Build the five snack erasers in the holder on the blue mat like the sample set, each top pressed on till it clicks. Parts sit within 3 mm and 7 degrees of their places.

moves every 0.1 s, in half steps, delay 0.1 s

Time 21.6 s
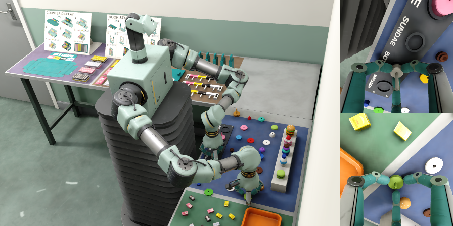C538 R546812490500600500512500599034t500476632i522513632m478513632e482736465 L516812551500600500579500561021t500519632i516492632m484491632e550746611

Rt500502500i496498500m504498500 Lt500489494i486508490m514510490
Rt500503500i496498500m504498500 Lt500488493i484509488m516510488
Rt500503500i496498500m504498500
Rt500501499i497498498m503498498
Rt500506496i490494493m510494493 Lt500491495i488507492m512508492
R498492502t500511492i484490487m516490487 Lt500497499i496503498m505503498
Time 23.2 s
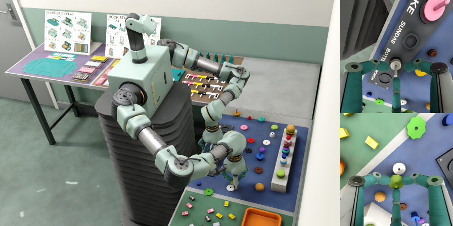C538 R533804506501600500503500600027t500478633i518511633m482511633e480733461 L517803552500600500577500564036t500526632i522488632m477487633e553741612

R432494588500486502500 L607476601500436500500
R436494584500486500500 L613492607500432500500t500500501
R440496578500488500500 L607500601500434500500
R444498567500490500500 L592510584500444500500
R451500557500490500500 L574524568500454500500
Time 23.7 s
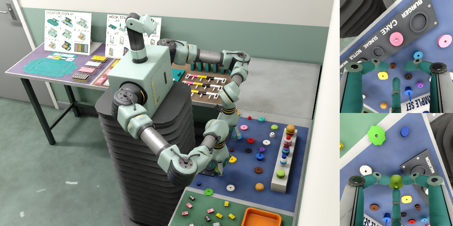C538 R518803525500600500492500600027t500478633i518511633m482511633e483735465 L540797572500600500541500591036t500526633i522487633m477487633e557737640

R461500545 L545540543500472500500
R469502535500494500500 L520548519
R479502523500496502500 L502540504
R488502514 L498526498502500498500
L498510500
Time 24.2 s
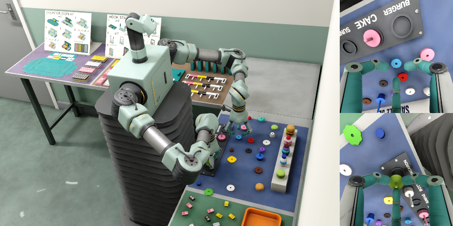C538 R510804535500600500487500599027t500478633i518511633m482511633e487738469 L550805581499600500521500598036t500526633i522487633m477487633e554742651

R498500502 L498504500
hold
hold
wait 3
L496496498
R498498498
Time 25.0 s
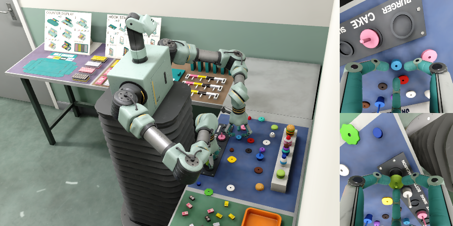C538 R510804536500600500487500599027t500478633i518511633m482511633e487739470 L550807581500600501521500598036t500526633i522487633m477487633e553743651

hold
hold
hold
R498508502 L500508500
R498520502 L500520498
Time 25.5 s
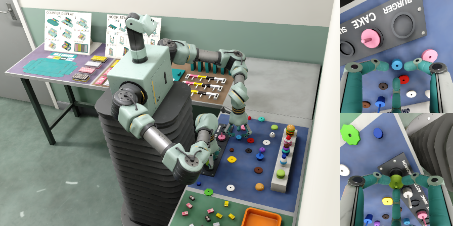C538 R510804535500600500487500599027t500478633i518511633m482511633e487739470 L550807581500600500521500598036t500526633i522487633m477487633e553743651

R498528502 L500532500
R498530500 L498534500
R498522500 L498526500
R498516500 L498516500
hold
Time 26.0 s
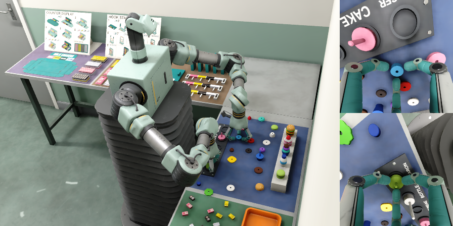C538 R510810535500600500487500599027t500478633i518511633m482511633e486742470 L550814581500600501521499598036t500526633i522487633m477487633e552746650

L498502500
hold
L498498500
hold
Lt500496500i496502500m504502500
R498498500 Lt500495500
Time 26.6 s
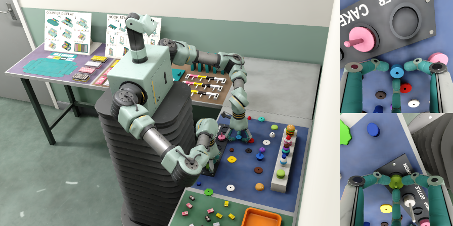C538 R510811535500600500487500599027t500478633i518511633m482511633e486743471 L550814581500600501521500598036t500526633i522487633m477487633e552747650

R498500500 Lt500495500i495502500m504502500
Lt500496500i496502500m504502500
Lt500497500i496503500m504502500
Lt500499500i498501500m502501500
Lt500497497i494504496m506504496
Lt500492494i487507491m513507491
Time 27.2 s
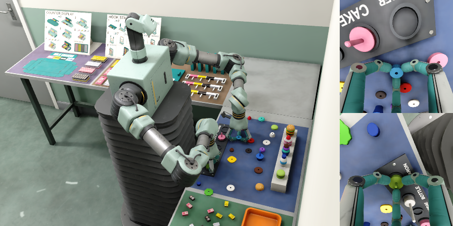C538 R510811535500600500487500599027t500478633i518511633m482511633e486743471 L550814581500600500521500598024t500520633i517490633m482490633e552747650

Lt500488491i483510486m517510486
Lm516509488
Rt500510494i486492491m513492491 L498496500t500489493i484509488
Rt500503498i495497497m505497497 L498490500
R498500500500498500500t500499500i501500500m499500500 L498482500
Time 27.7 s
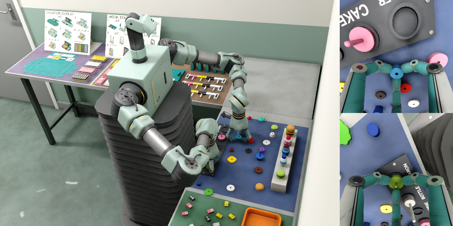C538 R510811535500600500487500599027t500478633i518511633m482511633e486743471 L550814581500600501521500598022t500519632i515491632m483491632e552747650

Rt500498500i502501500m498501500 L498466500
R498498500500500500500t500496500i503502500m497502500 L494452496500502500500
R498492500t500495500i504503500m496503500 L482434488500510500500
R498482500t500495500i506504500m494503500 L467424473500518500500
R502464492 L447426457500530500500
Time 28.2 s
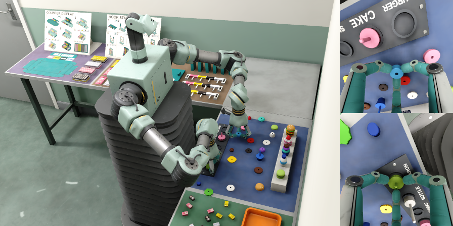C538 R510811535500600500486500599034t500474633i521512633m479512633e486743470 L549807580500600500523500597022t500519632i515491632m483491632e554743650

R511452480i503501500 L430438440500540500500
R529458451m499501500 L416454430500548500500
R546472425 L412468426500550500500
R561488404e465462457 L414480428500548500500
R565496398 L418488432500546500500
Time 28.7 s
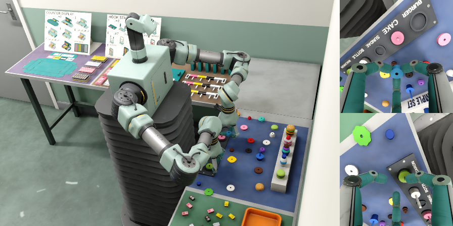C538 R514804528500600500486500599043t500470633i526514633m474515633e484737466 L535794567500600500550500586022t500519632i515491632m483491632e557736633

R560502406 L428492440500542502500
R550506417 L437496448500536502500
R540510437500500498500 L451500459500528502500
R531512453 L461500469498522500500
R519514472 L474502481498514500500
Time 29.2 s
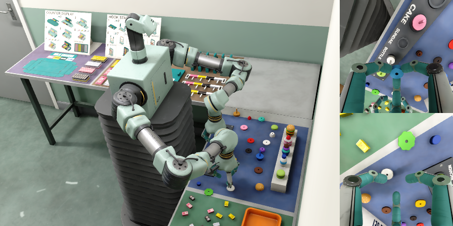C538 R527805508499600500486500599043t500470633i526514633m475515633e478732460 L519793554500600501574500567022t500519632i515491632m483491632e555735614

R508512488 L484502492498508500500
R502508498 L492502498500504500500
Li485510488
hold
hold
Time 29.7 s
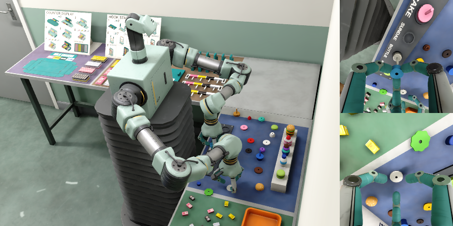C538 R530807504500600500486500599043t500470633i526514633m475515633e477733460 L516794551500600500579500561022t500519632i515491632m483491632e554736609

hold
hold
R498496504 L500498504
hold
L500498504
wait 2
R500508504t500501500i499500500 L500508504
R500520506 L502520506
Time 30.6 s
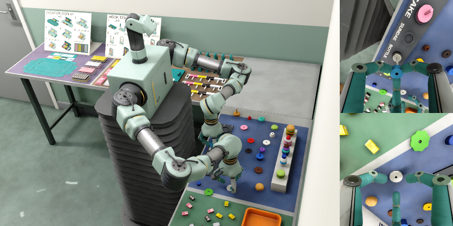C538 R530807504500600500486500599043t500470633i526514633m475515633e477733460 L516794551500600500579500561022t500519632i515491632m483491632e554736610

R500530506 L502530506
R500530504 L500530504
R500524502 L498522502
R498516502 L498514502
L498506502
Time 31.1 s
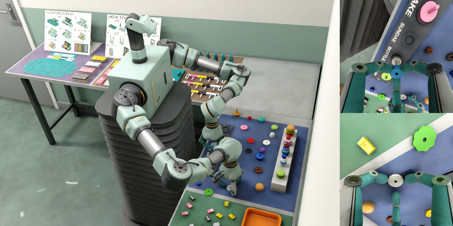C538 R530813505500600500486500599042t500471633i525514633m475515633e478737461 L516800551500600500579500561022t500519632i515491632m483491632e553739611

R498500502
hold
hold
hold
Rt500505500i496497500m504497500 L500510502
L500524502
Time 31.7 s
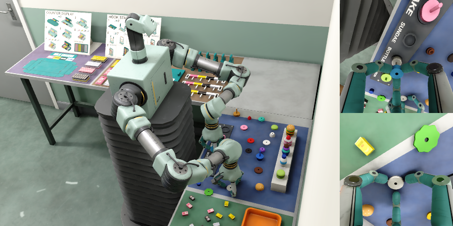C538 R530814505500600500486500599042t500471633i525514633m475515633e477737461 L516801551500600500579500561022t500519632i515491632m483491632e553740611

Rt500505500i495497500m505497500 L498536504
Rt500503500i495498500m505498500 L498536504
Rt500503500i495498500m505498500 L498528504
Rt500503500i495498500m505497500 L500518502
Rt500501498i496498497m504498497
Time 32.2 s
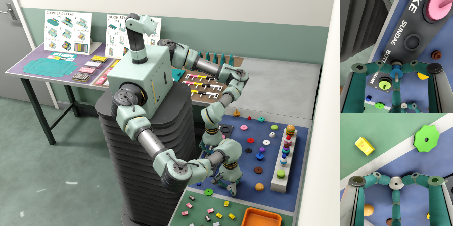C538 R530814505500600500486500599029t500477633i519511633m480511633e477737461 L516808552500600500579500561022t500519632i515491632m483491632e551744612

Rt500502497i494497496m506497496
Rt500503497i494496495m506496495
Ri493496496m507496496 Lt500490494i485511488m517508488
Rt500505497i493496495
Rt500506497i492496495m508496495
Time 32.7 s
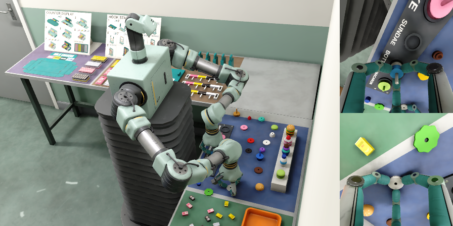C538 R530814505500600500486500599029t500476633i519510633m481511633e477737461 L516809551500600500579500561022t500519632i516491632m483491632e551745612

Ri491496495m509495495
Rt500507496i490495494m509495494 Lt500492495i489509491m513506491
Lt500497499i496503498m505502498
Rt500508496i489494493m511494493 L498498504500502500500t500501500i500499500m499500500
Lt500502500i501499500m498499500
Rt500509495i487493492m512493492 L498498502500500500500t500503500i503498500m497499500e502494498
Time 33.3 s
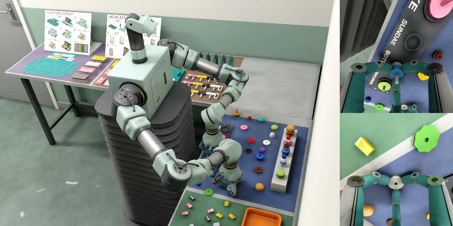C538 R530814505500600500486500599029t500476633i519510633m481511633e477737461 L516809551500600500579500561024t500520632i517490632m482490632e551745612

R500490502 L498492502t500504500i504498500m497498500
R500480504t500510494i486493491m513492491 L500482502t500508500i509495500m492495500
R498464508i485492490m514492490 L498460502i507496500m494496500
R498450518 L502442506
R497440542t500512493i484491489m515491489 L509430524m499499501
